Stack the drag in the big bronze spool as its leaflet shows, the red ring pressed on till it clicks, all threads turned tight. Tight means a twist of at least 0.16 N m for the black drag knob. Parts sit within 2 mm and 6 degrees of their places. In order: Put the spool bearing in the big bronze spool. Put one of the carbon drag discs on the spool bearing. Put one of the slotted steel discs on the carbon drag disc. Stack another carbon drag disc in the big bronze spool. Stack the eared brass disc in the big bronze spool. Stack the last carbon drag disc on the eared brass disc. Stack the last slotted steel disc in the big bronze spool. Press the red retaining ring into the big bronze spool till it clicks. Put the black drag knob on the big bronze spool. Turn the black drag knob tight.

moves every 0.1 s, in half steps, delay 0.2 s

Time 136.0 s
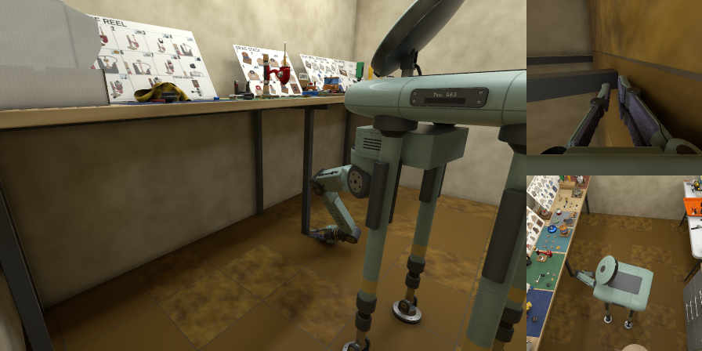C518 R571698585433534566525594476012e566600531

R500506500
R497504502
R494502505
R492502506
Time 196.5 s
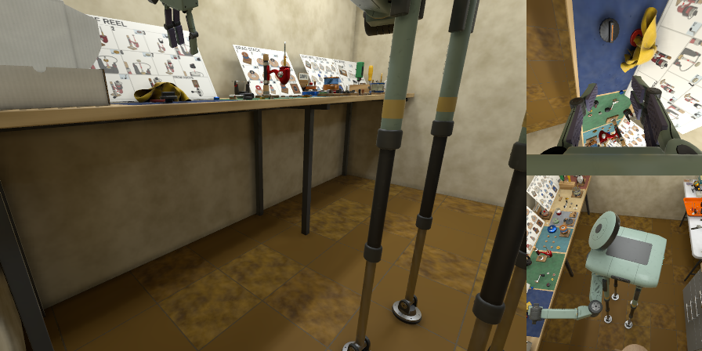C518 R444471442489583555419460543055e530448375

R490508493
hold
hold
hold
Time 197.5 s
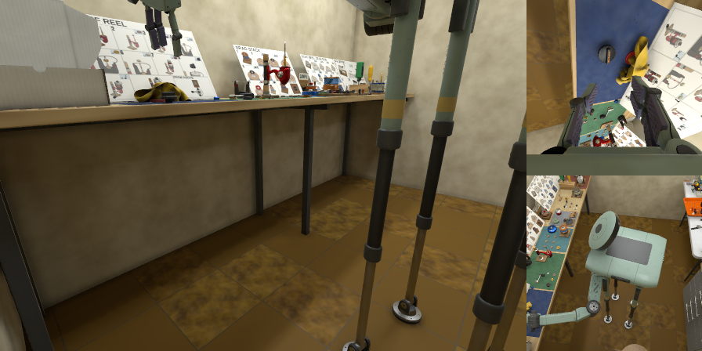C518 R439472437488583555418461541055e528448377

R442528536507504500500
R445538549507506500500
R450542553507506500500
R454546555509504498500
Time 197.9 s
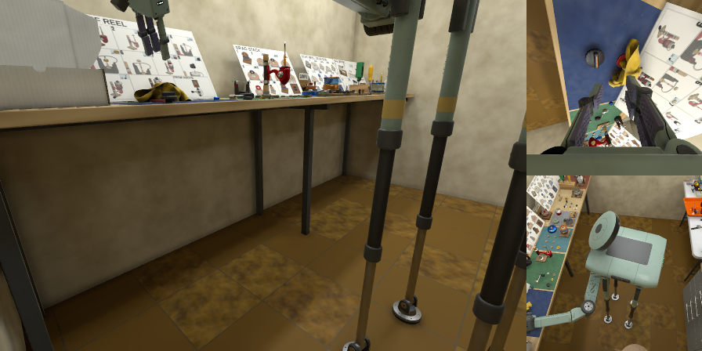C518 R428476443489581558418460541032e518451386

R454548555510504500500
R457548553508504501500
R463546548506504501500
R475538534503502500500
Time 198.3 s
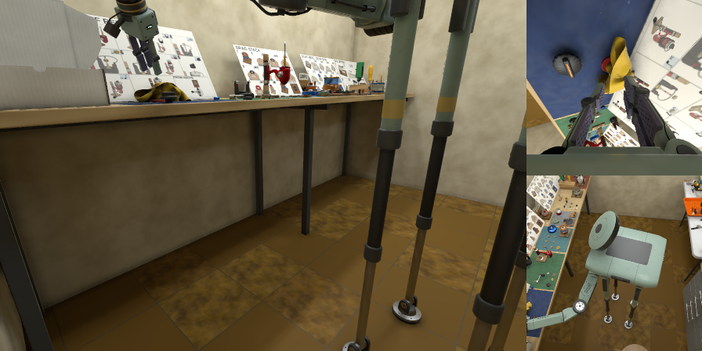C518 R419486454493577564420458542032e509456398

R489528518
R496514505501500502500
R498504501
hold
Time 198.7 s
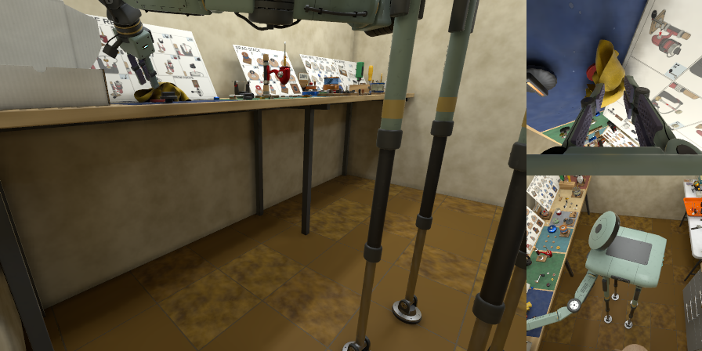C518 R415493460494576565420457542032e506458403

hold
hold
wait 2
R498514507
R498526514
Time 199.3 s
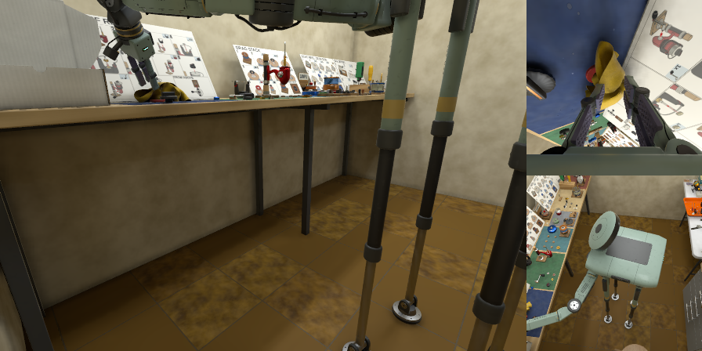C518 R414493460494575565421457542032e506458403

R498532514
R498526511
R499520506
R500518503
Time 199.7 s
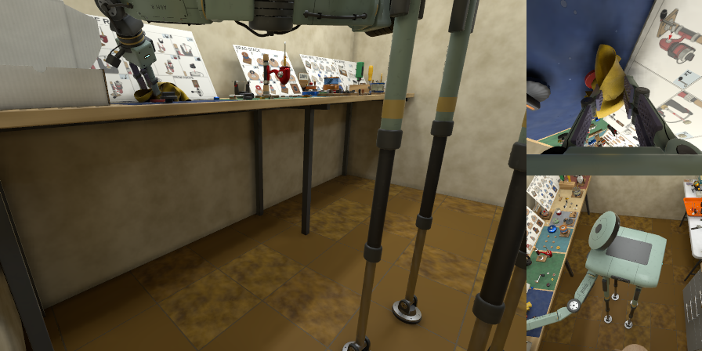C518 R414498462494575565420457542032e506461404

R498512494499494498500
R499504486499486498500
R499500478497478500500
R500500473497474500500
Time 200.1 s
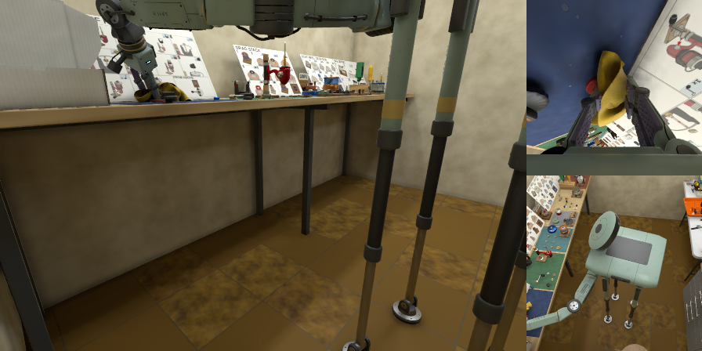C518 R414501462491576565418457539032e507462402

R499502468497470500500
R499502463497466500500e535510453
R501502462496464498500e535506456
R501502462496464498500e536498458
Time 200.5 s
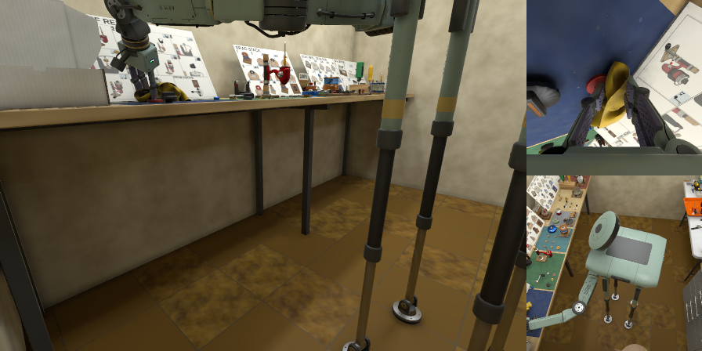C518 R414501455479577560412458522032e513463393

R501502462498464497500
R503500460498462497500
R504502459498462497500
R505500461496464498500
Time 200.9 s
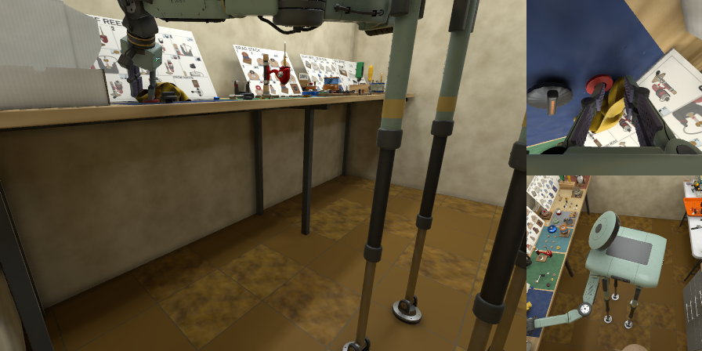C518 R414501447465579551408460499032e519462385

R508500461496464498500
R511500462498466497500
R511500464498470497500
R510502467498472497500
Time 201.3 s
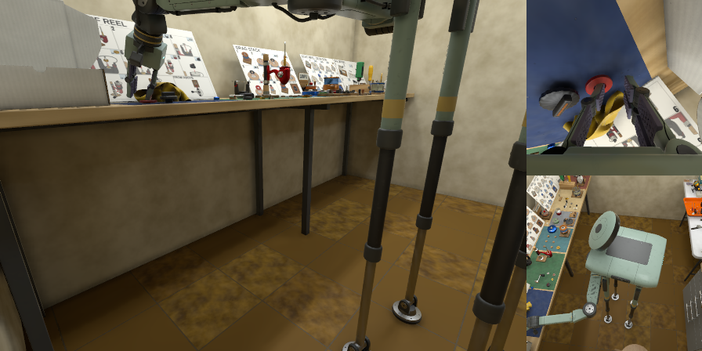C518 R416501439455580539411462476032e526458379

R511500472499478498500
R510500477499484498500
R508502481499490498500
R506502488499494498500
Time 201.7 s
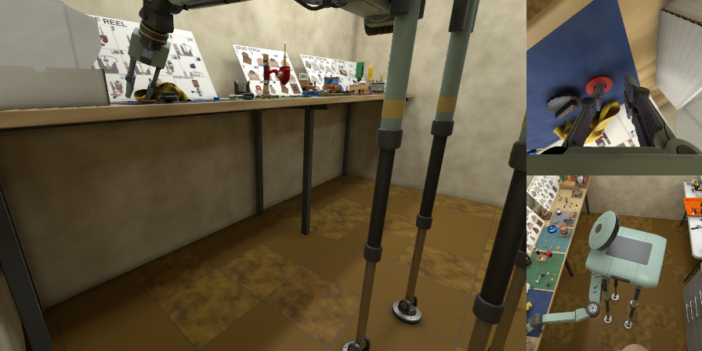C518 R418501433450581530415463462032e529455376

hold
hold
R500500500
hold
